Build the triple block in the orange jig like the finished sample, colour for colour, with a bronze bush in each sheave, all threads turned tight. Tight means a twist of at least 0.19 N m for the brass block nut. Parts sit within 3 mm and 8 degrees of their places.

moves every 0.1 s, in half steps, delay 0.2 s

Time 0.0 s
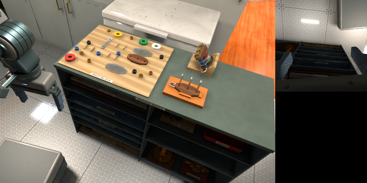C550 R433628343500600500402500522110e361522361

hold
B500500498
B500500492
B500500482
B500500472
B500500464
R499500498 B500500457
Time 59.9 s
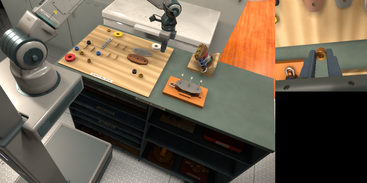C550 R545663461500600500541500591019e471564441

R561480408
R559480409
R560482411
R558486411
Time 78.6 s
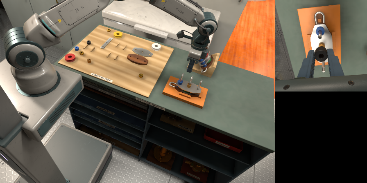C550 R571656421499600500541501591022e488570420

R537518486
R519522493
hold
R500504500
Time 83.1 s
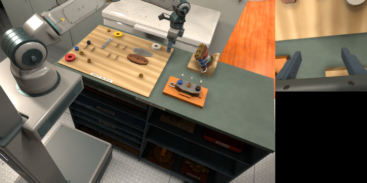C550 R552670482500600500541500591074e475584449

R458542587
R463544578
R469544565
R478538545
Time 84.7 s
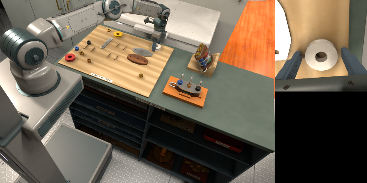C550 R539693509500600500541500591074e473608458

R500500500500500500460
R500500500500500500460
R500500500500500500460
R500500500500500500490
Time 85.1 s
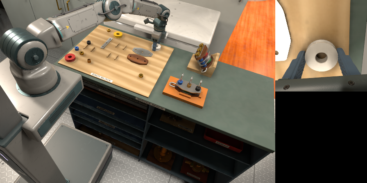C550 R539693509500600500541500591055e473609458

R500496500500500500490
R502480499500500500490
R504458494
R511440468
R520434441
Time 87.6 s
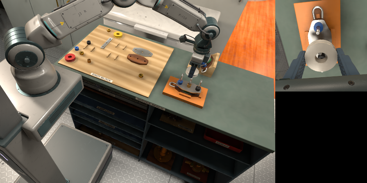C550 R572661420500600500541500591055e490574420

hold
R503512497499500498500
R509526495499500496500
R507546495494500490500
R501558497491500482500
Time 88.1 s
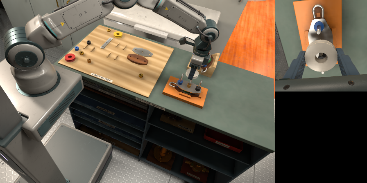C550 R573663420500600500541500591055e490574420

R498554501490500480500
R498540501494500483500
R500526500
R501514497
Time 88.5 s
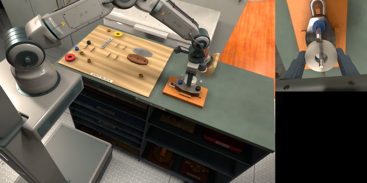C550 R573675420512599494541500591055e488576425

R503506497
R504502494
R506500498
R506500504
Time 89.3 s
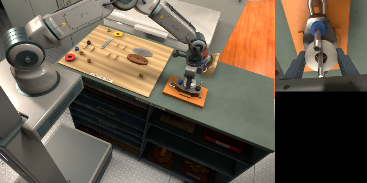C550 R574678419510599495541500591055e491580423

hold
R498502501501500504500
hold
hold
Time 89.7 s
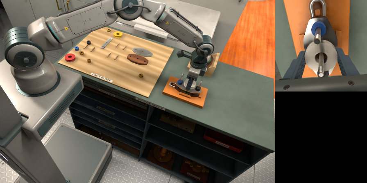C550 R574679419500600499541500591055e494584419

R500510500
R500518500500500500512
R500514500
R500504500
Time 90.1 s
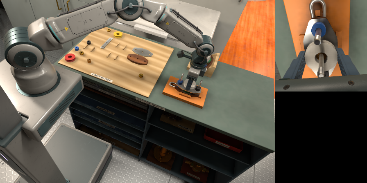C550 R574681419500600500541500591055e494585419

hold
R498498501
R500480500
R500454500
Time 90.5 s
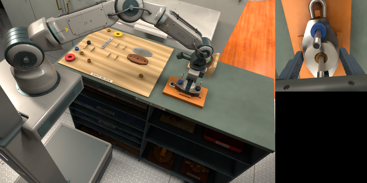C550 R574682419500600500541500591067e494585419

R500424500
R497408503e480454503
R485408523e472448515
R468424544500500500506e462444529
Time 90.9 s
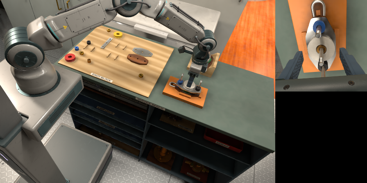C550 R574668419500600500541500591067e491578419

R450454566
R441482580
R435500589501500502500
R436506591
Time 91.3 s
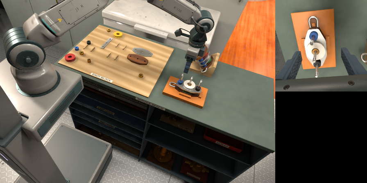C550 R564657432500600500541500591073e482567427

R437514588
R437520586
R438526586
R438530586
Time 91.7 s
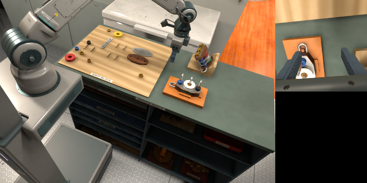C550 R550660451500600500541500591073e473562437

R440534585
R440536583
R440538583
R440542583
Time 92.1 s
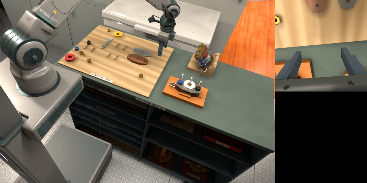C550 R537667469500600500541500591073e465563447

R441546580
R444548577
R450548571
R457548561
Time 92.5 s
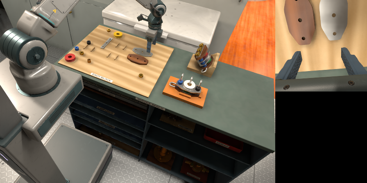C550 R524676486499600500541501591073e459568456

R470540544
R480528527
R492514512
hold
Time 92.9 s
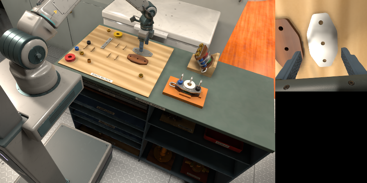C550 R517685495499600500541501591073e456574461

hold
hold
hold
R500520500500498500500
R498538501e502528512
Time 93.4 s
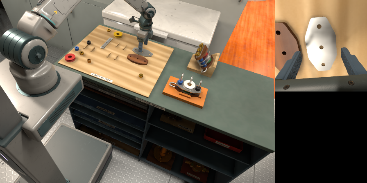C550 R517685496499600500541500591073e456575461

R498542501
R501530502
R502516499
R502508499
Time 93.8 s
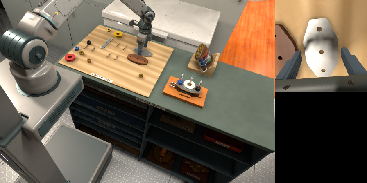C550 R517692496499600500540501592073e456580463

hold
hold
R500500500500500500460
R498500501500500500460
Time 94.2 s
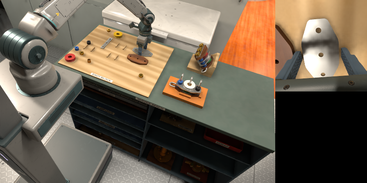C550 R517694496499600500540500591073e457581463

R498500501500500500460
R500500500500500500490
R500496500500500500490
R499480498500500500490
R504458494
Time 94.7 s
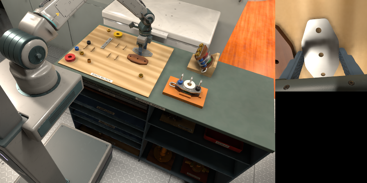C550 R517694496500600500540500591064e457581463

R520438473
R536430450
R550438429
R557450420
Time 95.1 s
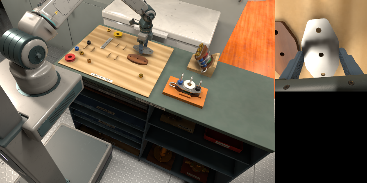C550 R520685493500600500540500592064e457573459

R560460417
R561464413
R563466412
R563466412
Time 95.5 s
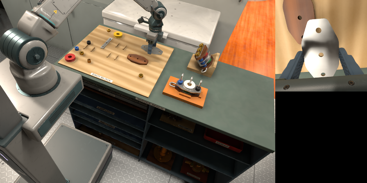C550 R530675478499600500540500592064e462568452

R562466414
R562466414
R562468414
R562468414
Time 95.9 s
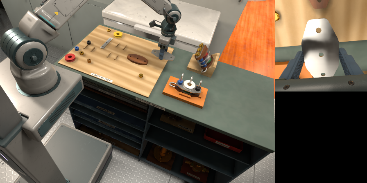C550 R545667458499600500540500592064e472565440

R562470414
R562472414
R562478414
R559484418
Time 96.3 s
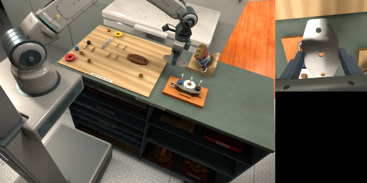C550 R559661439499600500540500592064e481566429

R552496429
R541508444
R525520465
R511524483
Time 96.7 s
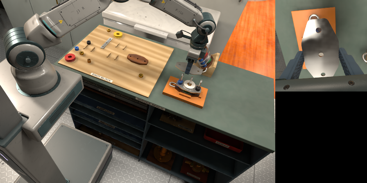C550 R571659423499600500540500591064e489573420

R502514495
R500504500
hold
hold
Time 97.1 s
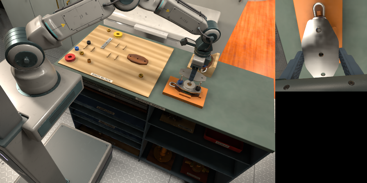C550 R573663419500600500540500591064e491575419

R502500499
R503504497
R503506497
R502508499
R500508500
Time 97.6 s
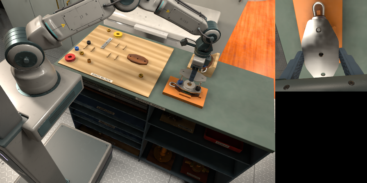C550 R574664419500600500540500591064e491576418

R498508501
R497506499
hold
R500498500
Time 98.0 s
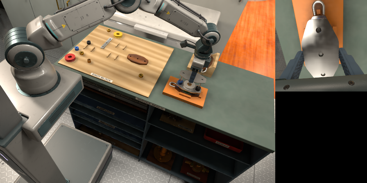C550 R574666419500600500540500591064e492577418

hold
R500502500
R500524500
R500548500
R500556500
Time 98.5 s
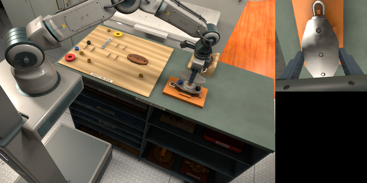C550 R574666419500600500540500591064e492577418

R500550500500502500511e507530508
R497530499
hold
R500498500
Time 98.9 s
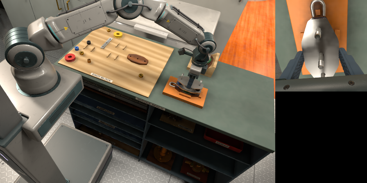C550 R574678419500600500541500591075e494584419

R500494500
R500478500
R498454501
R496422501
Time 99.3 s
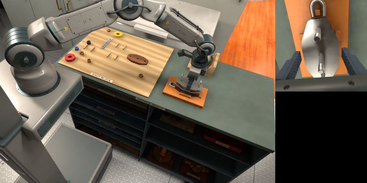C550 R574677419500600500541500591075e493583419

R489406504
R455422517
R420452531500500500461
R399478538
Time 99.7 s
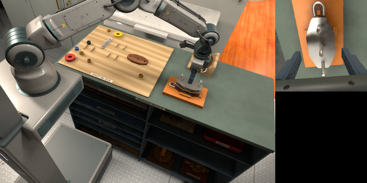C550 R572661420500600500541500591075e488570421

R395494538
R394504536
R395508538
R393512539
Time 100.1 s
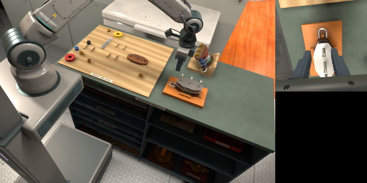C550 R551657428500600500541500591036e472554427

R395514538
R395516540e438466524
R395518540
R395522540
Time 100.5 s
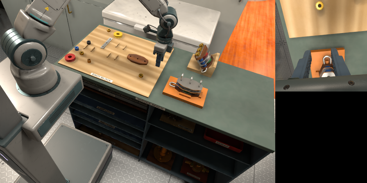C550 R528660435500600500541500591036e459544432

R397522537
R397522537
R395520540
R395520540
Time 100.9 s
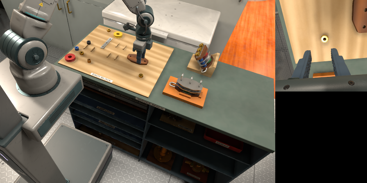C550 R506664443500600500541500591036e447539435

R395522540
R397522539
R397522539
R397522539
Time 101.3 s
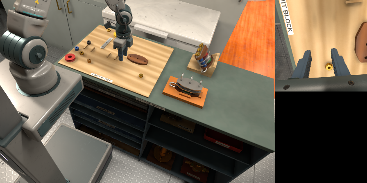C550 R486668451500600500541500591036e439537437

R397524539
R397528539
R401534538
R410538532
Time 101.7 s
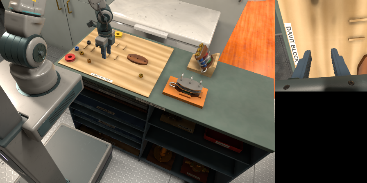C550 R461674460500600500541500591036e426537443

R423540529
R444536521
R466530513
R485516506
